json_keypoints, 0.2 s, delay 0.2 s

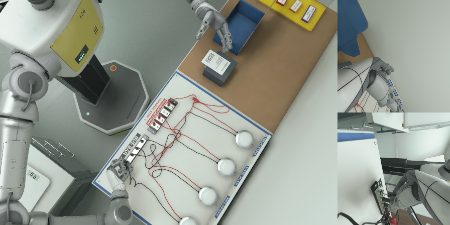R 428 -331 65, 15 78 -61, -99 17 -2, 0, tips 18 44 123, 18 66 124, 7 48 68, -11 47 60. L 546 187 329, 30 -95 9, -90 -25 35, 104, tips 9 10 133, 25 -112 135, 6 -113 135, -11 -113 131. Base. Camera 568 -260 1093, -7 19 -98, 90 43 2
{"right": {"points": [410.3, -424.2, 138.1, 437.6, -332.5, 65.0, 417.9, -329.1, 64.7], "thumb": [18.5, 43.6, 122.5], "index": [18.3, 66.4, 123.6], "middle": [7.0, 48.4, 67.7], "ring": [-10.7, 46.6, 60.2]}, "left": {"points": [509.9, 300.7, 317.8, 490.4, 171.1, 350.3, 602.1, 202.6, 307.4], "thumb": [8.8, 9.9, 133.1], "index": [24.9, -112.5, 134.8], "middle": [6.5, -112.5, 135.3], "ring": [-11.4, -113.2, 131.3]}, "base": [0.0, 0.0, 0.000]}

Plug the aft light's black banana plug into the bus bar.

{"right": {"points": [409.2, -424.7, 136.4, 436.7, -333.2, 63.1, 416.6, -329.7, 62.8], "thumb": [17.5, 51.6, 119.6], "index": [19.4, 58.9, 120.4], "middle": [7.1, 48.4, 67.6], "ring": [-10.7, 46.7, 60.2]}, "left": {"points": [510.0, 300.8, 317.7, 490.5, 171.2, 350.2, 602.1, 202.7, 307.3]}, "base": [-0.1, 0.1, 0.000]}
